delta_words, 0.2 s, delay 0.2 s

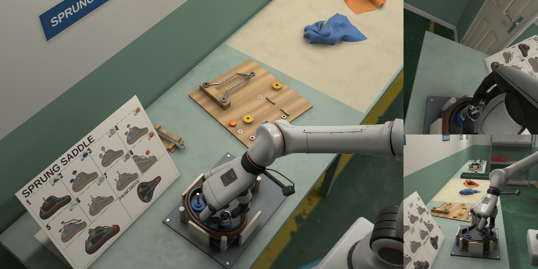R 56 1162 658, 1 100 0, -94 1 -35, 15, tips 24 41 155, 25 91 156, 9 64 89, -14 60 80, -31 60 72. Base. Camera 1256, 0 77 63, 100 1 0

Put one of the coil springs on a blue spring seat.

R right 1 down 8 away 1 close 15t500505499i501495498m500500500r500500500l501500500 B500500500
